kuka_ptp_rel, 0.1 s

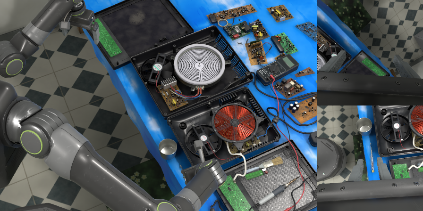R joints -30 69 86 111 -46 -78, 315 -556 165, 40 36 -84, 68 -74 0, 31. L joints 58 -20 59 -5 -115 27, 598 -50 320, 0 0 -100, 0 100 0, 110. Torso joints 799. Camera -436 -741 1699, 51 20 -83, 34 -94 -2

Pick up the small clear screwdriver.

R: PTP_REL {A1 -0.14, A2 0.28, A3 0.15, A4 0.26, A5 0.12, A6 0.03}
L: PTP_REL {A1 0.08, A2 0.02, A3 -0.08, A4 0.05, A5 0.01, A6 0.03}
SET_torso({t1 -8.4})
